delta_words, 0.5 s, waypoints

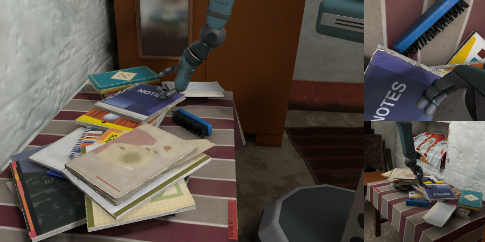R -61 419 1049, -77 32 55, -1 85 -52, 29, tips 15 25 124, 21 69 126, 4 69 126. Camera 1122, 0 47 88, 100 0 0

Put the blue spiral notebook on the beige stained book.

R right 94 down 27 away 27 tipaway 12 ccw 11 tipright 8 close 1t500500500i500500500m500500500
